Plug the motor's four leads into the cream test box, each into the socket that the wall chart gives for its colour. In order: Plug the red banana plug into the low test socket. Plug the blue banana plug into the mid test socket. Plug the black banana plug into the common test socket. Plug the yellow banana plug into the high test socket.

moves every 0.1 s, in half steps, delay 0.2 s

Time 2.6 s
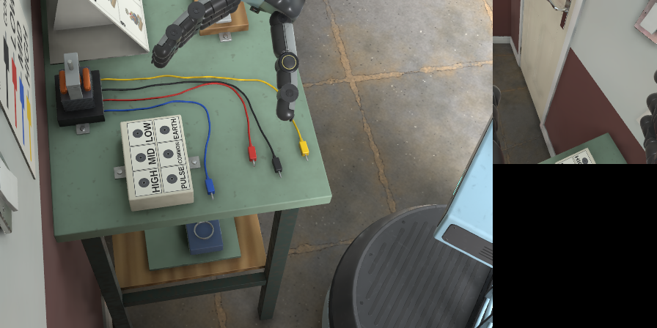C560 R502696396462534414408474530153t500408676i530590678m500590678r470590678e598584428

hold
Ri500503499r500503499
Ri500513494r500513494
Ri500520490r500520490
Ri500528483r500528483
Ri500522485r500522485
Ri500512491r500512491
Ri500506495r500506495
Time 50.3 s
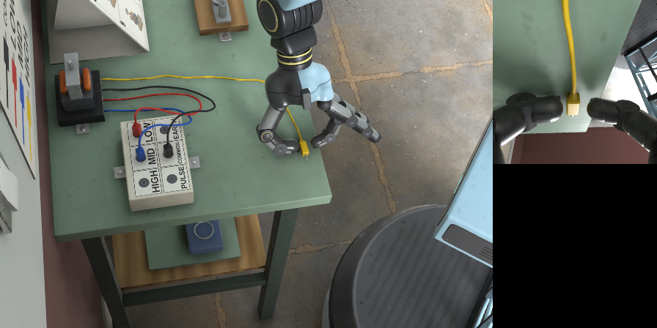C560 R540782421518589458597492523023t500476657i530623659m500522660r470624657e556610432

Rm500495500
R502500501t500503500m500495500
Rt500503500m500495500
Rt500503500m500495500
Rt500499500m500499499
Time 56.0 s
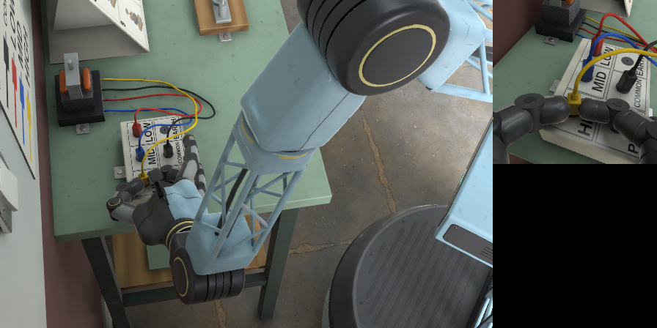C560 R469770396459548577588500547007t500483657i530594676m500513659r470594676e536630368

hold
R499496502
hold
hold
hold
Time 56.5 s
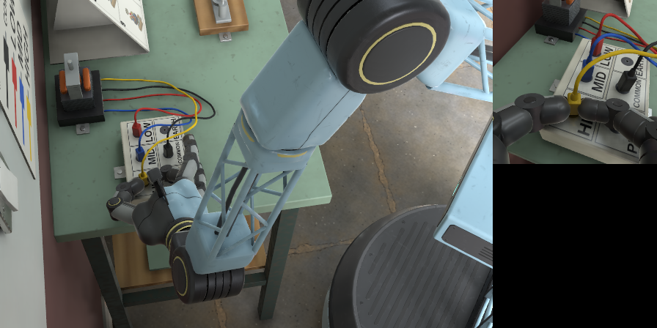C560 R469769396459548577588499547006t500484657i530594676m500513660r470594676e536630368

R499500502t500511494m500482490
R500500500t500499500m500499500
R502494497m500500501
R507484488m500501500
R517458472t500500499
R523432457t500499500i500502499m500501499r500502499
R524418453t500495500i500512494m500505500r500513494
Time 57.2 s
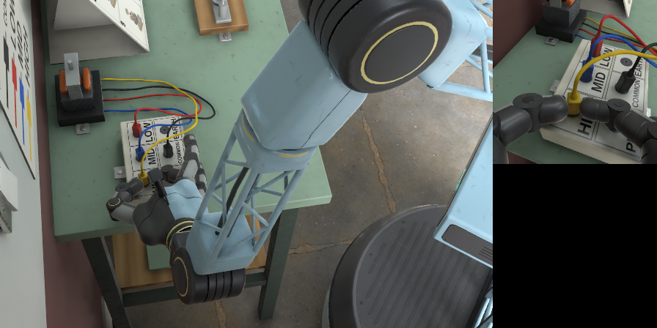C560 R470767394459548577588499547009t500482658i530594676m500514660r470594676e538627367

R522416459t500492500i500520489m500509500r500517491
R519412466t500489501m500511500r500517490
R516412470t500488502i500514490m500512500r500516489
R514422475t500488501i500511491m500512500r500514490
R508440483t500488505i500509493m500512504r500510492
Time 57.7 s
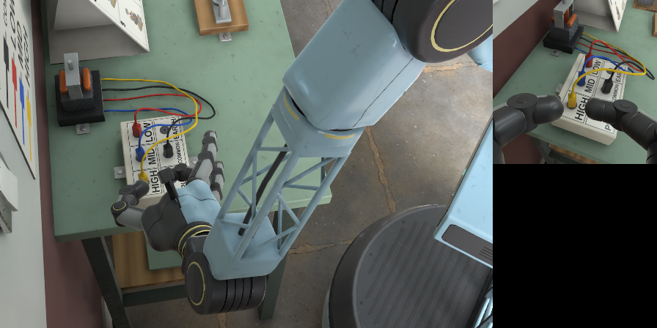C560 R475746384459548577588500548027t500474658i530613666m500523660r470612667e552612368

R505466491t500488510i500505496m500512509
Rt500489514i500503498m500510513
Rt500490513i500502499m500510514
Rt500495508r500501499
Rt500498504
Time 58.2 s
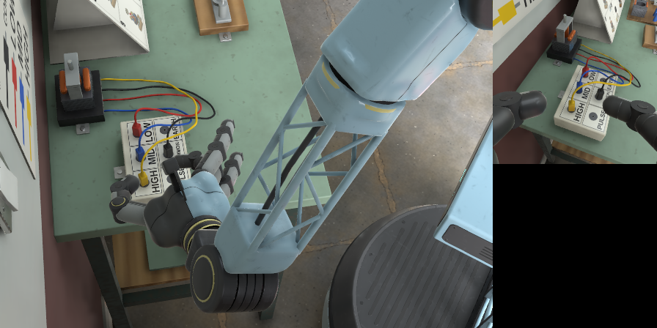C560 R477736381459548577588499547063t500456670i530624658m500542671r470624658e557607369

hold
hold
hold
Rt500500499
hold
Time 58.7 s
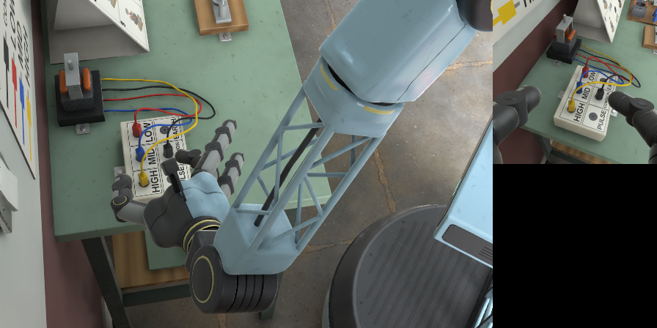C560 R477736381459548577588499547072t500452676i530625657m500547678r470625657e557607369

Rt500499500
hold
hold
hold
hold
